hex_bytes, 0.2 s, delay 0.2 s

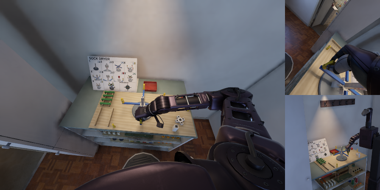R -10 532 214, -1 100 3, -100 -2 8, 2, tips 14 29 104, 14 48 105, 5 38 53, -9 36 47, -18 35 43. Base. Camera 709, 0 80 60, 100 0 0

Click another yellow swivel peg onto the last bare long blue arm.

7FA8068357F17EF831FFF800800800800800800800800800800800800800800800800800800
